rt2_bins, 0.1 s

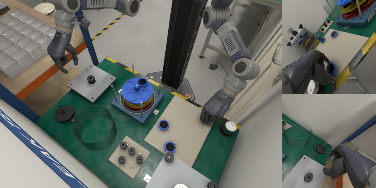R 560 -204 173, 0 9 -100, 100 -1 0, 22, tips 15 21 124, 15 72 126, 6 43 74, -10 41 66, -22 39 59. L 371 353 29, 3 10 -99, -96 29 0, 24, tips 15 -20 124, 15 -74 125, 6 -43 71, -10 -40 63, -21 -40 57. Base. Camera 783 305 691, -44 -32 -84, -56 83 -2

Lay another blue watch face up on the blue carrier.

0 128 128 128 128 128 128 196 128 128 128 128 128 128 128 128 128 128 128 128 128 128 128 131 121 138 128 128 135 231 128 128 128 128 128 128 128 128 127 128 128 128 128 128 128 128 128 128
